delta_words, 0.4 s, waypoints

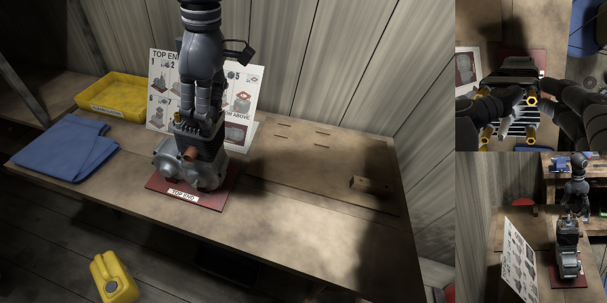R -41 301 378, -1 100 0, -38 0 -93, 18, tips 0 -21 176, 15 19 178, -15 19 178. Base. Camera 606, 0 74 68, 100 0 0

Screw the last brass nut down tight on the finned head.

R away 3 ccw 26 close 12t500507500i500491500m500496500 B500500500
